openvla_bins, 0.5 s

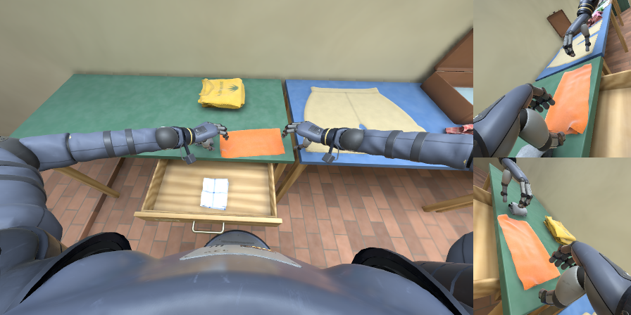R 228 -69 664, -28 26 92, -69 -73 0, 54, tips 15 12 124, 21 81 125, 4 81 125, -13 82 122, -28 84 109. L -73 -61 657, 30 29 91, -75 66 4, 54, tips 15 -12 124, 21 -81 125, 4 -82 125, -13 -82 121, -28 -85 110. Base. Head 3 58. Camera 1401, 0 -53 -85

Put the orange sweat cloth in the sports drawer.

128 114 121 115 129 102 158 128 127 128 128 129 128 128 129 128 128 129 128 128 129 128 131 122 117 116 127 155 158 128 129 128 128 127 128 128 127 128 128 125 128 128 127 128 128 128 128 128 128
